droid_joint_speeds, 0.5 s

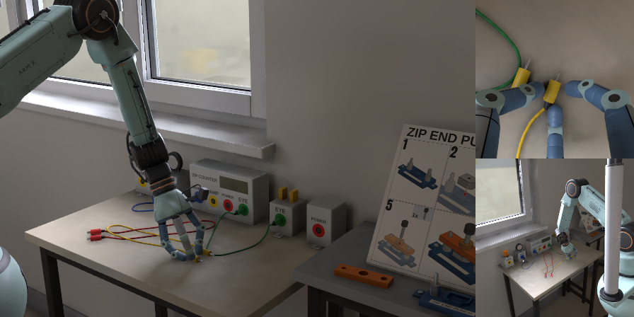R joints -3 48 108 119 -32 65, 447 -92 19, 2 -46 -89, -100 6 -6, 26, tips 0 -22 147, 19 11 147, -16 10 145. Torso joints 286. Base. Camera -389 -1087 653, 68 67 -30, 70 -72 -3

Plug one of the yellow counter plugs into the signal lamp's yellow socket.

[0.00, 0.07, -0.04, -0.04, 0.02, 0.05, 0.88, 0.000, 0.013, -0.001, -0.012, -0.007, -0.001, 0.012, -0.007, -0.001, -0.001, 0.000, 0.000, 0.000]
